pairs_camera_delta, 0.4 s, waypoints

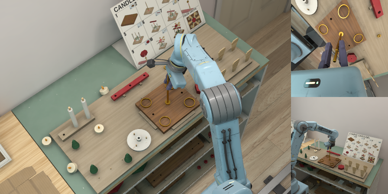R 82 -57 1482, -29 60 75, -28 -80 53, 20. Base. Camera 1400, -5 -54 -84

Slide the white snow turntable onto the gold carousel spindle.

position x=+14 y=-12 z=-8 | base forward=+0 left=+0 turn_left=+0.0
